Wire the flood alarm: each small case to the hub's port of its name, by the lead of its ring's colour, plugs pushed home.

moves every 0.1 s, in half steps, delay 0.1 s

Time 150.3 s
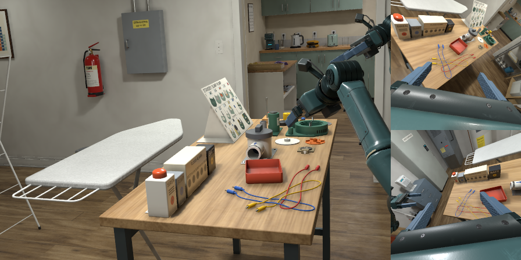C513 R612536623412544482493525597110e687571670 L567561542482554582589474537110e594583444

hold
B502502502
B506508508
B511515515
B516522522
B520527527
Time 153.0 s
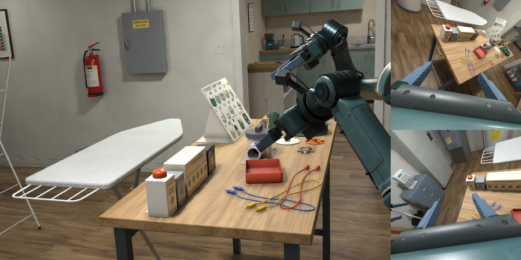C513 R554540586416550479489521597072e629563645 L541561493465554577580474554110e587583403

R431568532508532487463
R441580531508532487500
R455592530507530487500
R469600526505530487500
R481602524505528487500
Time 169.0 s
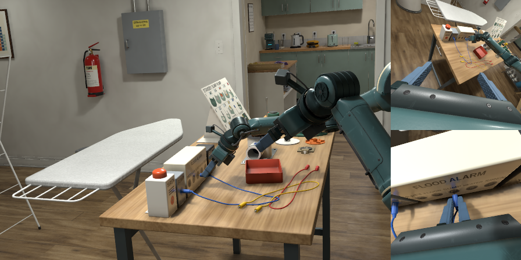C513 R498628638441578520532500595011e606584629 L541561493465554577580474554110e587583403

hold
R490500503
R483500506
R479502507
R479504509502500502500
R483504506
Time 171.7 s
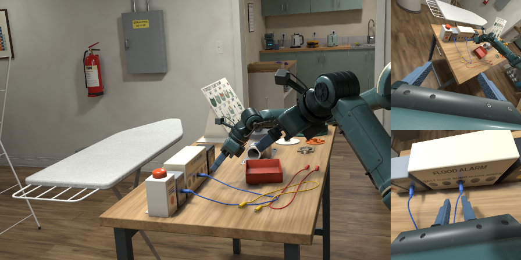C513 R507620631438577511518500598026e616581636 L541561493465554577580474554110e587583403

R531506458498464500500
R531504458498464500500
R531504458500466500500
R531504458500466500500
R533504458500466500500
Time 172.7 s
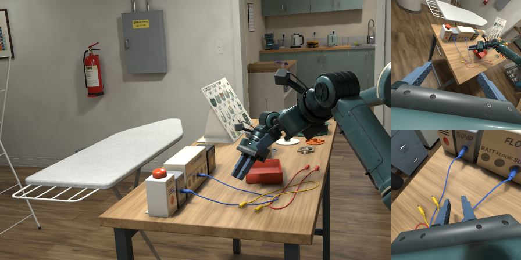C513 R524622608443577472456500590026e628576642 L541561493465554577580474554110e587583403

R533502460498466500500
R530504466498470500500
R525504473500476500500
R516502482500484500500
R509500489500490500500
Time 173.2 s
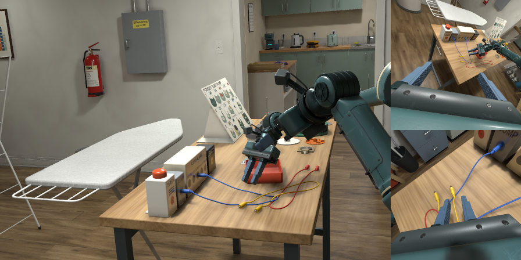C513 R533624597454577455430500571026e630575642 L541561493465554577580474554110e587583403

hold
hold
hold
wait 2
R491512489500498500490
R479524476500494500500
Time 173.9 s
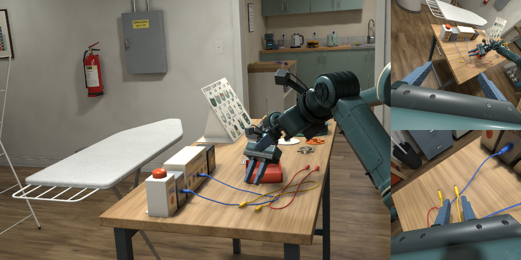C513 R534624596456576453427500568026e630575642 L541561493465554577580474554110e587583403

R468536468500490500500
R463542464500490500500
R475544473500492500500
R486542486
R497528494
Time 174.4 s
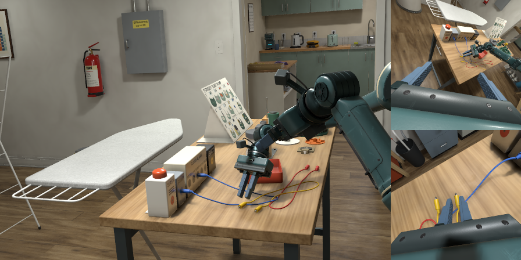C513 R526633588460576449422500562016e621585636 L541561493465554577580474554110e587583403

R505510493
R511500491
R513500490
R509506495
R504510498
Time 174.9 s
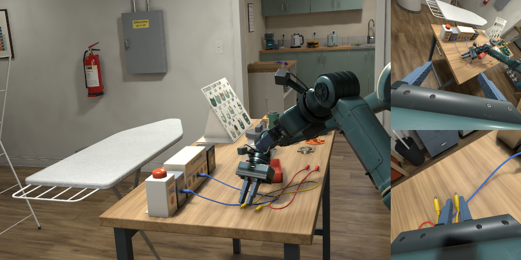C513 R528637586460576450422500562017e621586635 L541561493465554577580474554110e587583403

R502510500
R500508500
hold
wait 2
R500506500
R500504500502500498484
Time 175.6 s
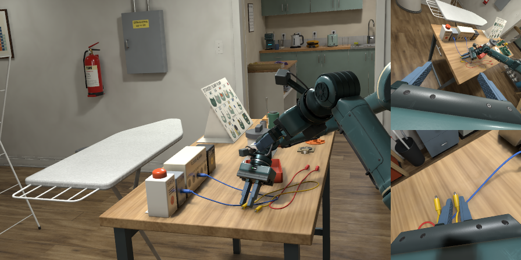C513 R528638586459576449422500562016e622587635 L541561493465554577580474554110e587583403

hold
hold
hold
R498502502500500500500
hold
hold
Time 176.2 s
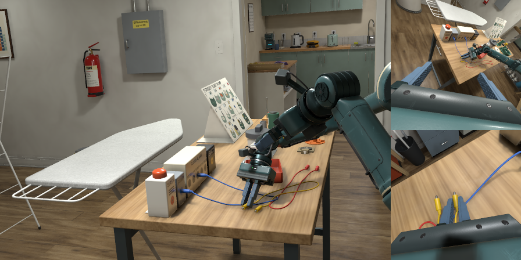C513 R528638585460577450422500562012e621587635 L541561493465554577580474554110e587583403

hold
R497482510500504500500
R496458521500508500500
R494434535500514500500
R494426549500520500500
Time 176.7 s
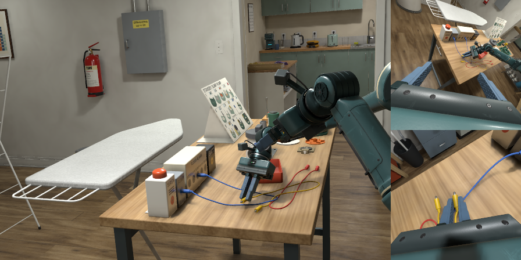C513 R528634588459577451424500564012e622584637 L541561493465554577580474554110e587583403

R492432565500526500500
R493444577500530500500
R492454586500534500500
R492462586500534500500
R494466587500534500500
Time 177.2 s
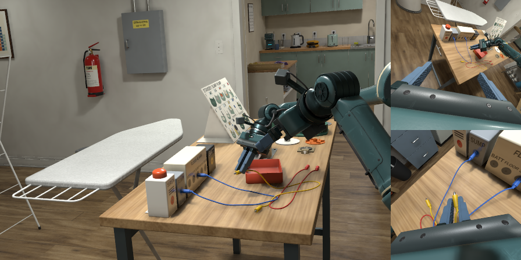C513 R526616609446577465445500584012e629574643 L541561493465554577580474554110e587583403

R494468587500536500500
R494474587502536500500
R494484587502534500500
R496496587500534502500
R496506587500534502500
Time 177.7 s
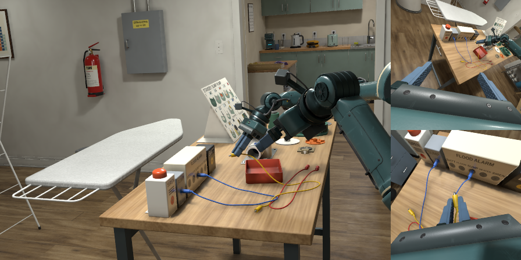C513 R525609630439577482473500596012e634567645 L541561493465554577580474554110e587583403

R497516589502536500500
R496526587502536500500
R498538587500534500500
R498544587500534500500
R498548587502536500500
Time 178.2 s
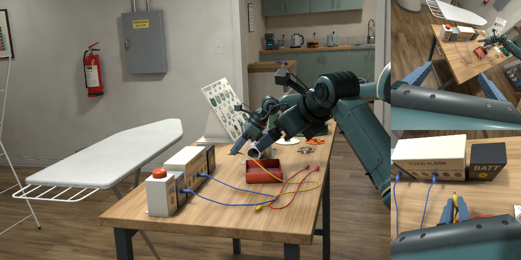C513 R525616657436577505509500600012e635568645 L541561493465554577580474554110e587583403

R496548583502534500500
R486538568502526500500
R476526549502516500500
R475514527500508500500
R481506510
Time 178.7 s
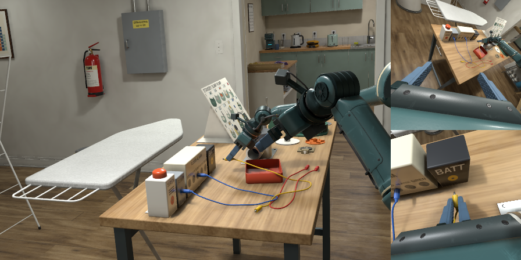C513 R521626675440577521532500595012e627575642 L541561493465554577580474554110e587583403

R490500503
hold
hold
hold
hold
R486502502
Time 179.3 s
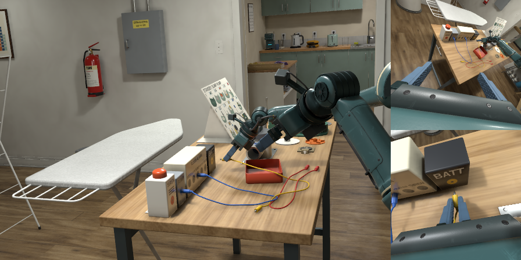C513 R519626676439577521533500595012e624576640 L541561493465554577580474554110e587583403

R474502505
R472504505502500500500
R477504507
R483504506
R487504506
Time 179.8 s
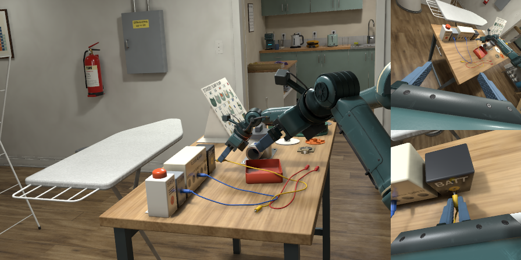C513 R514627677439577521532500595012e617578637 L541561493465554577580474554110e587583403

R485502506
R483500506
R488500503
hold
hold
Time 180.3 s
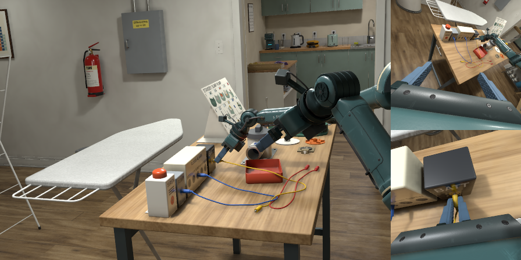C513 R511628678440577521532500595012e611579635 L541561493465554577580474554110e587583403

R492498503
R488500503
R481500506
R477502509
hold
R483502506
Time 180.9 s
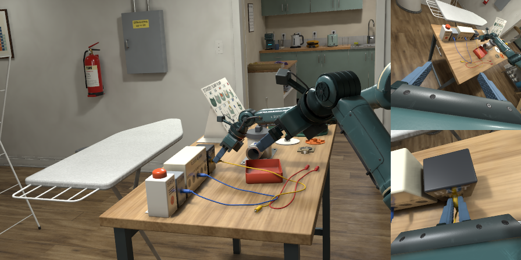C513 R510628679440578520532500595012e608578633 L541561493465554577580474554110e587583403

hold
hold
R492500503
R502498500
R502498500
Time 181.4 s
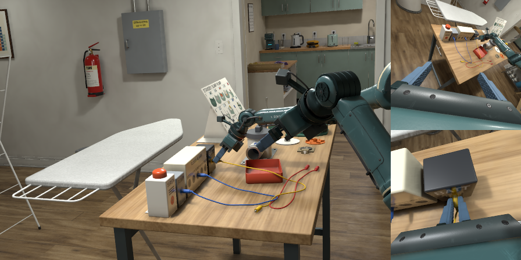C513 R510628679440577521532500595012e608579633 L541561493465554577580474554110e587583403

hold
hold
hold
R502498500500500500514
hold
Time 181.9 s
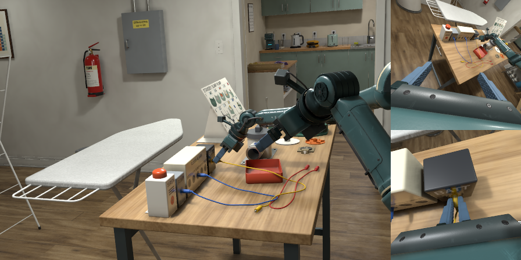C513 R510628679440577521532500595012e610579634 L541561493465554577580474554110e587583403

R502498500
hold
hold
hold
R515482494
R532466482500498500500
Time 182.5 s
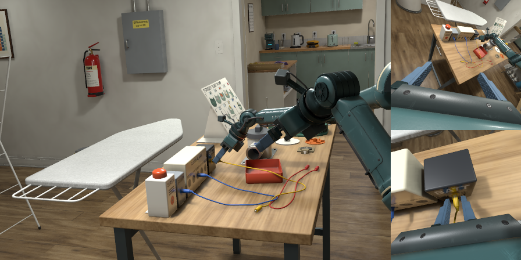C513 R510628678440577521532500595026e610579634 L541561493465554577580474554110e587583403

R541462459500488500500
R542470434498476500500
R537484421498468500500
R528498416498464500500
R524504415498462498500
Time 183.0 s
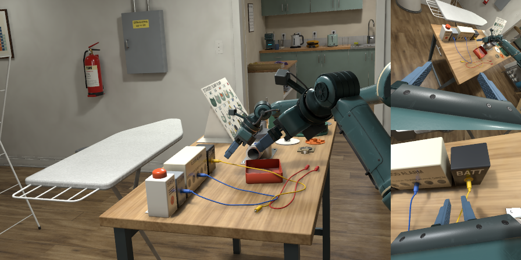C513 R520620666437577512518499598026e628573642 L541561493465554577580474554110e587583403

R524504415498462498500
R524504417498462500500
R524504417498464500500
R524504417498464498500
R526504416500464498500
